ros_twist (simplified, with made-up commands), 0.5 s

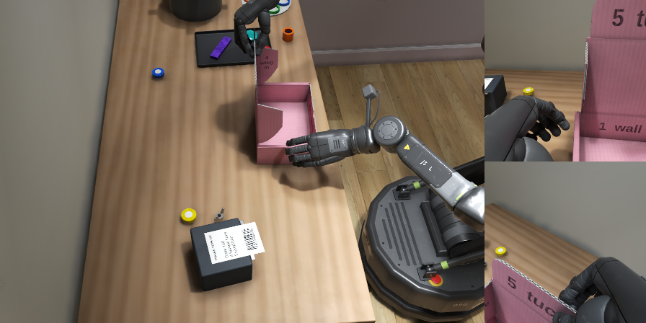R 685 -46 1057, -7 35 -94, 99 13 -2, 0, tips 16 41 124, 21 54 126, 4 52 124, -12 48 121, -27 51 108. L 574 107 894, 36 -56 -75, -92 -33 -20, 62, tips 9 -8 124, 21 -84 125, 4 -84 125, -13 -85 122, -27 -87 109. Base. Camera 783 906 1836, -5 -62 -78, -100 7 0

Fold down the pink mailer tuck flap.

right_twist: {linear: {x: -0.007, y: 0.001, z: 0.002}, angular: {x: 0.00, y: -0.06, z: -0.04}}
right_gripper: {position: 0.000}
right_thumb: {thumb_x: -0.002, thumb_y: -0.002, thumb_z: 0.002}
right_index: {index_x: 0.000, index_y: -0.003, index_z: 0.000}
right_middle: {middle_x: 0.000, middle_y: 0.000, middle_z: 0.000}
right_ring: {ring_x: 0.000, ring_y: 0.000, ring_z: 0.000}
right_little: {little_x: 0.000, little_y: 0.000, little_z: 0.000}
left_twist: {linear: {x: 0.015, y: 0.003, z: -0.025}, angular: {x: 0.01, y: 0.00, z: -0.03}}
left_gripper: {position: 0.063}
left_thumb: {thumb_x: 0.008, thumb_y: -0.003, thumb_z: 0.001}
left_index: {index_x: 0.000, index_y: 0.000, index_z: 0.000}
left_middle: {middle_x: 0.000, middle_y: 0.000, middle_z: 0.000}
left_ring: {ring_x: 0.000, ring_y: 0.000, ring_z: 0.000}
left_little: {little_x: 0.000, little_y: 0.000, little_z: 0.000}
cmd_vel: {linear: {x: 0.000, y: 0.000}, angular: {z: 0.000}}
